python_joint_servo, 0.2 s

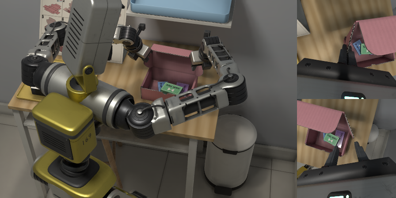R joints 106 44 -112 91 102 -52 -1, 556 -168 199, 33 33 -89, 69 -72 -1, 45. L joints 75 30 -80 101 52 -82 64, 527 78 153, 48 -6 -88, -12 -99 0, 2. Torso joints 375. Base. Camera -767 -771 1457, 59 38 -71, 53 -85 -1
right.servo_j([1.854, 0.773, -1.960, 1.590, 1.788, -0.902, -0.012])
right.gripper.move(0.045)
left.servo_j([1.316, 0.524, -1.394, 1.771, 0.916, -1.425, 1.111])
left.gripper.move(0.002)
torso.move(0.375)
base.move(0.000, 0.000, 0.000)

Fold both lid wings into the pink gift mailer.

right.servo_j([1.804, 0.743, -1.891, 1.437, 1.895, -0.964, -0.265])
left.servo_j([1.316, 0.522, -1.393, 1.764, 0.926, -1.425, 1.106])
left.gripper.move(0.000)
